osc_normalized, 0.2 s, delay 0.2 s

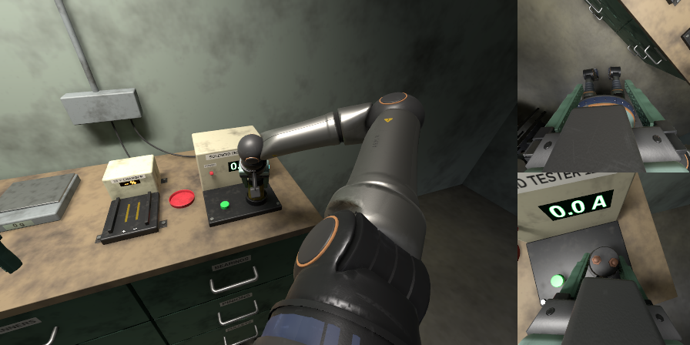R 342 -582 900, 20 -46 -86, -91 -41 1, 51. L 346 -36 1168, 0 0 -100, 0 -100 0, 80. Camera 80 -79 1355, 36 -73 -58, -89 -45 0

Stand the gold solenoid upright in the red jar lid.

[0.192, 0.133, 0.027, 0.003, 0.003, 0.076, -0.04, 0.000, 0.000, 0.000, 0.000, 0.000, 0.000, -1.00]
